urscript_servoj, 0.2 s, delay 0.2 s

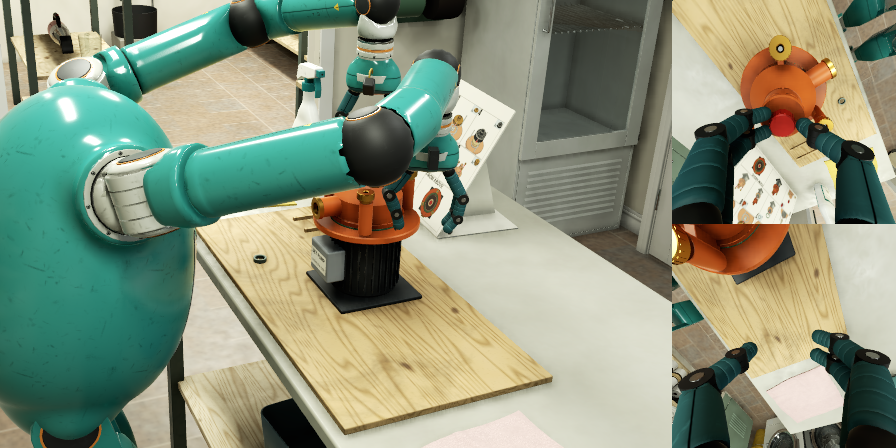R joints 112 73 -84 101 110 -91 72, 461 -234 225, 0 -1 -100, 93 -36 0, 59, tips 0 -39 145, 12 38 147, -12 37 147. L joints 119 28 -68 71 -74 104 -144, 459 -44 292, 0 0 -100, -81 59 0, 26, tips 0 22 144, 12 -22 146, -12 -21 146. Torso joints 473. Base. Camera -228 -1359 813, 39 82 -42, 91 -42 4
servoj([1.9579, 1.2661, -1.4693, 1.7544, 1.9271, -1.5912, 1.2623]) # right
rq_move(135) # right
set_thumb([0.000, -0.039, 0.145]) # right
set_index([0.012, 0.038, 0.147]) # right
set_middle([-0.012, 0.037, 0.147]) # right
servoj([2.0749, 0.4929, -1.1832, 1.2334, -1.2851, 1.8104, -2.5202]) # left
rq_move(202) # left
set_thumb([0.000, 0.022, 0.144]) # left
set_index([0.012, -0.022, 0.146]) # left
set_middle([-0.012, -0.021, 0.146]) # left
set_torso([0.473])
set_base([0.000, 0.000, 0.0000])

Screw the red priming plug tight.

rq_move(134) # right
set_thumb([0.000, -0.038, 0.145]) # right
set_index([0.012, 0.039, 0.146]) # right
set_middle([-0.012, 0.038, 0.147]) # right
servoj([2.1215, 0.5011, -1.2622, 1.2225, -1.2213, 1.7662, -1.6195]) # left
rq_move(186) # left
set_thumb([0.000, 0.026, 0.146]) # left
set_index([0.012, -0.024, 0.146]) # left
set_middle([-0.012, -0.026, 0.146]) # left
